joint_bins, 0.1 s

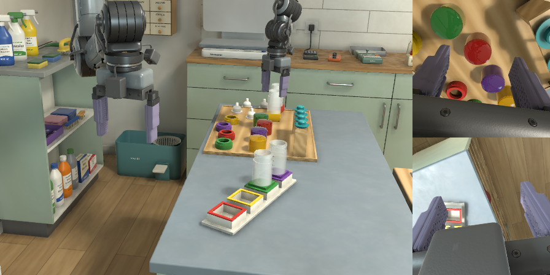R joints 1 1 30 114 0 -116 40, 369 -436 282, 0 0 -100, -94 -35 0, 94. L joints 61 87 -124 119 -31 -26 3, 176 432 158, 0 0 -100, 97 -23 0, 74. Torso joints 719. Base. Camera 1048 -1048 605, -58 74 -35, 78 63 2

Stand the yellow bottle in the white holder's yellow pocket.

128 128 128 128 128 128 128 255 124 137 128 122 134 137 110 202 128 128 128 128
